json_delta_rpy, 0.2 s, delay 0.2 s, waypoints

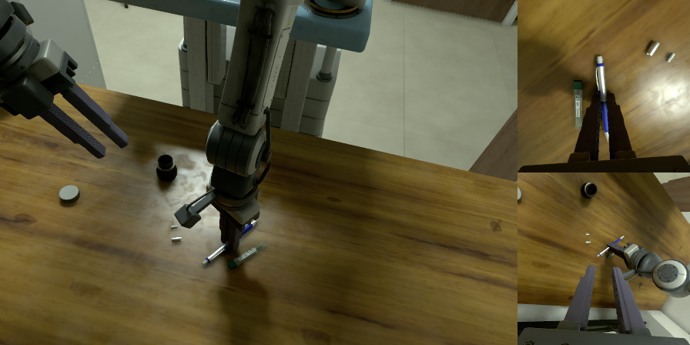R 750 -50 995, -17 45 -88, -35 80 48, 24. L 716 111 763, 0 0 -100, -52 -85 0, 9. Camera 1060 186 1386, -63 -8 -77, -22 97 9

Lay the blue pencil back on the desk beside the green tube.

{"right": {"position": {"x": -0.5, "y": 0.7, "z": -1.1}}, "left": {"position": {"x": -0.1, "y": 0.1, "z": -0.2}, "rotation": {"roll": 0.0, "pitch": 0.1, "yaw": 0.0}, "grip": 0.35}}
